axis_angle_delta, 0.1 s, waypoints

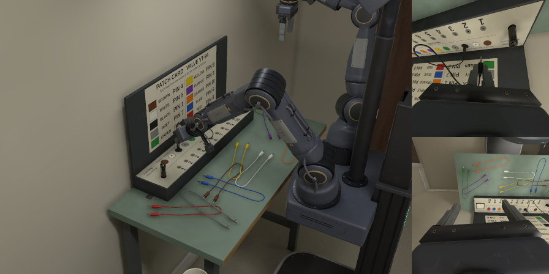R 393 -308 464, 0 0 -100, -10 100 0, 100. L 568 209 191, 66 -24 -71, 35 94 0, 10. Base. Camera -248 1397 1110, 43 -73 -53, -86 -51 0

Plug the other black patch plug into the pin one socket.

right position: 0.1 -0.1 0.0; rotation: -0.34 -0.33 -0.88 0.6
left position: 0.0 0.0 0.5; rotation: -0.78 -0.62 0.11 0.1; gripper: 0.0
base: 0.0 0.0 0.0
